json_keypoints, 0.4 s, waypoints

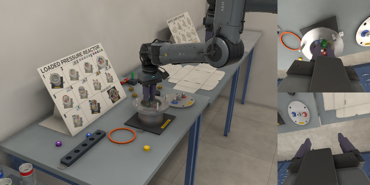R 200 -270 1100, 0 0 -100, 0 -100 0, 94. L 341 123 926, 0 0 -100, -52 -86 0, 21. Base. Camera -163 1182 1510, 42 -80 -43, -88 -47 1
{"right": {"points": [200.1, -269.9, 1219.8, 200.1, -212.8, 1099.8, 200.1, -326.8, 1099.8]}, "left": {"points": [340.9, 122.6, 1046.1, 330.1, 105.0, 926.1, 351.4, 140.4, 926.0]}, "base": [0.0, 0.0, 0.000]}

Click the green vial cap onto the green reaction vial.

{"right": {"points": [200.4, -270.3, 1219.9, 200.4, -213.3, 1099.9, 200.4, -327.3, 1099.9]}, "left": {"points": [340.7, 122.6, 1030.2, 331.5, 107.4, 910.2, 349.8, 137.7, 910.2]}}
